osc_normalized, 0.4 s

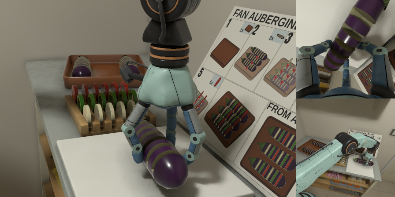R 480 -456 59, 0 0 -100, 100 -3 0, 64, tips 0 -45 147, 31 21 146, -31 20 146. Base. Camera 246 -970 346, 34 88 -33, 93 -36 2

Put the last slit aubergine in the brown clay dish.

[0.052, 0.364, 0.221, -0.006, -0.007, -0.023, 0.31, 0.000, 0.000, 0.000, 0.008, -0.003, 0.000, -0.007, -0.002, 0.000, 0.000, 0.000, 0.000]
